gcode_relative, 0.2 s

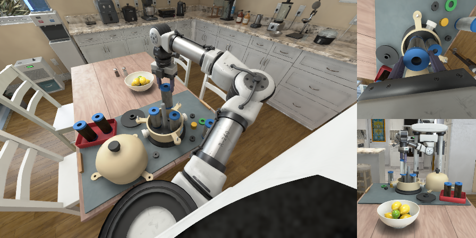R 729 -214 299, 1 -1 -100, -80 -60 0, 59. Base. Head -27 49. Camera 240 -35 652, 58 -30 -76, -45 -89 0

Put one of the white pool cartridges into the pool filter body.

G91 G1 X0.2 Y-0.1 Z-44.6 A0.0 B0.0 C0.0 S49.5
